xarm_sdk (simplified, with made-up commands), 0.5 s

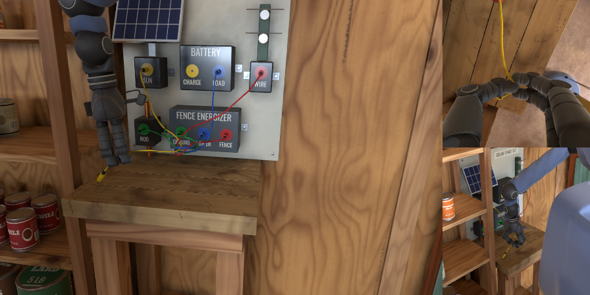R 633 79 844, 9 -11 -99, -76 -65 0, 0, tips 0 -6 156, 15 1 159, -15 3 158. Camera 160 -465 1093, 83 48 -29, 50 -86 2
arm.set_servo_cartesian([632.5, 79.1, 843.5, 179.9, -8.4, -49.3])
arm.set_gripper_position(0)
arm.move_thumb(0.0, -6.2, 156.3)
arm.move_index(15.2, 0.6, 158.5)
arm.move_middle(-15.2, 3.1, 158.3)

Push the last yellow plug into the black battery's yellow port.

arm.set_servo_cartesian([649.7, 52.7, 799.0, 179.9, -10.7, -51.0])
arm.move_thumb(0.0, 7.5, 147.3)
arm.move_index(15.2, -10.6, 151.0)
arm.move_middle(-15.2, -8.5, 151.2)
